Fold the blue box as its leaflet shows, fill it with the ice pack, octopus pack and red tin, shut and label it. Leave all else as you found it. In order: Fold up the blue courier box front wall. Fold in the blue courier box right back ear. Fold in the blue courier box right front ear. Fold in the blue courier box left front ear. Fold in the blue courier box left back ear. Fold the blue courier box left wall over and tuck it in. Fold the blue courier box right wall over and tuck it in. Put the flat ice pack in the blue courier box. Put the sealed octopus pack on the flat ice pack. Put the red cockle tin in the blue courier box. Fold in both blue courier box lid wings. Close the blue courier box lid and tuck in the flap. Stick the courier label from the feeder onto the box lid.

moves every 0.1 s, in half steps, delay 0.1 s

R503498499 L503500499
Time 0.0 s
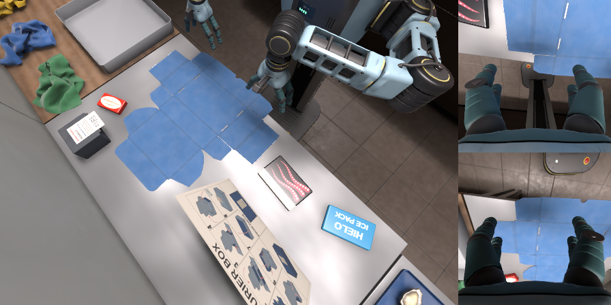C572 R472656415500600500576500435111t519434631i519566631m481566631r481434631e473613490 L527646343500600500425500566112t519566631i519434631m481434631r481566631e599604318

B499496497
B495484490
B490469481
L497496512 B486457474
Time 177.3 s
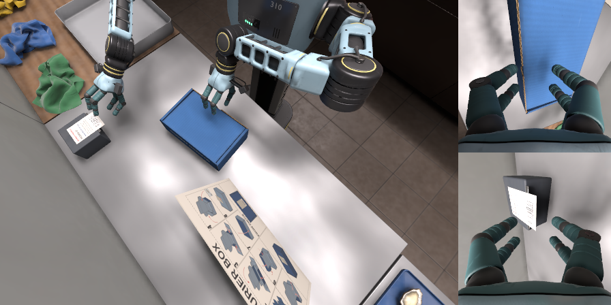C572 R382667342446562444547578542051t519466631i519534631m481534631r481466631e414624450 L485662344475592470441460429051t518534631i519466631m481466631r481533631e559597316

R486502496504514508500
R496500499
hold
hold
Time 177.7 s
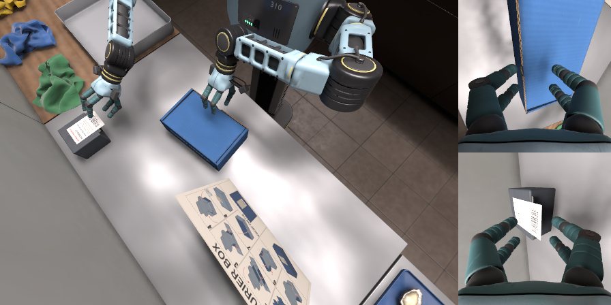C572 R380667342441562448547579540051t519466631i519534631m481534631r481466631e414624446 L485662344475592470441460430052t518534631i519466631m481466631r481533631e559597316

hold
hold
hold
L504500498
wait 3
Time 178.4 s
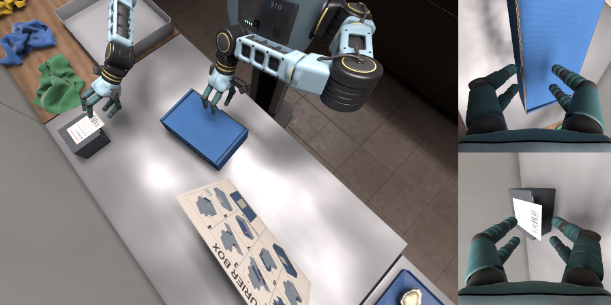C572 R380667342440562448546579540051t519466631i519534631m481534631r481466631e414624446 L485662344475592470441460430052t518534631i519466631m481466631r481533631e559597316

hold
R497514498t500512500i500488500m500488500r500512500
R489528491t500504500i500495500m500494499r500505500
R481530482t500504500
R475520476t500505500i500495500m500494500r500505500
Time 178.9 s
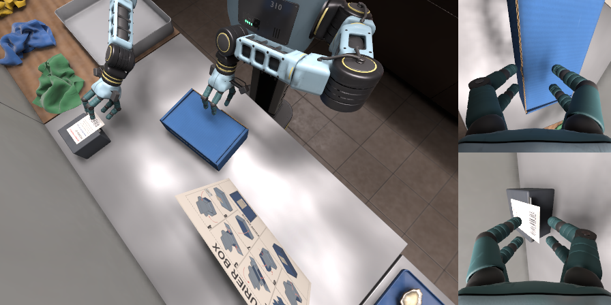C572 R378671341441562448547579540039t519472631i519528631m481527631r481472631e414626445 L485662344475592470441460430052t518534631i519466631m481466631r481533631e559597316

R473508475500498500500m500495500
R475500476
R482496483t500503499i500496499m500496499r500504499 L503498502
Rt500508498i500489497m500489497r500511497
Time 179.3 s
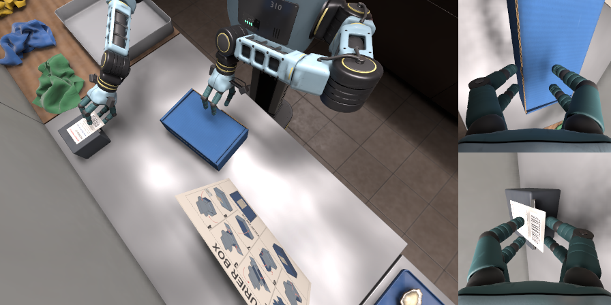C572 R374672337441562448547578541029t519478631i519523631m481522631r481477631e414626441 L485662344475592470441460429052t518534631i519466631m481466631r481533631e559597316

Rt500501500i500499500m500499500r500501500
Rt500499501m500502501
Rt500496501
hold
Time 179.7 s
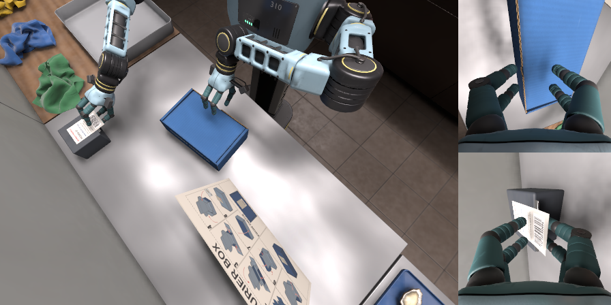C572 R373672336441562448546579541026t519479631i519521631m481521631r481479631e414626440 L485662344475592470441460430052t518534631i519466631m481466631r481533631e559597316

Rt500506500i500496500m500495500r500504500 L503498499t500494500i500506500m500506500r500494500
Rt500505500m500495500 L506492494501510496500t500498500i500502500m500503500r500497500
R503498502t500505500i500496500m500495500 L509484487500522493500t500493499i500511498m500511498r500489498
R505498503t500506500i500496500m500495500r500504500 L514472476501540488500t500495500i500505500m500505500r500494500
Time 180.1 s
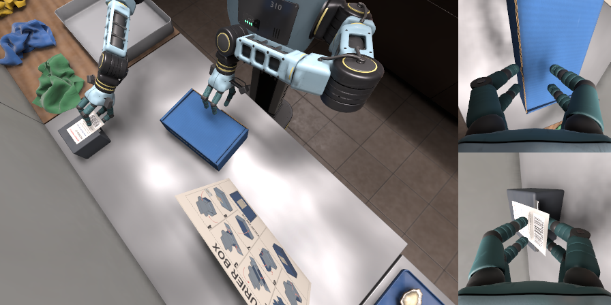C572 R373672336441562448546579541018t519483631i519518631m481517631r481482631e414626440 L486662343475592471437462432044t518530631i519470631m481470631r481529631e560597316

Ri500496501m500495500r500504501 L518464466503554485500t500495500i500505500m500505500r500495500
R506498502t500506500m500495500 L517464456502564482500t500496501i500504501m500504501r500497501
R506498502t500506500i500496500m500495500r500504500 L513468448503568481500t500495499i500507499m500507499r500493499
R506498502t500506500i500494500m500495500r500506500 L504478440502572479500t500489497i500517495m500517495r500483495
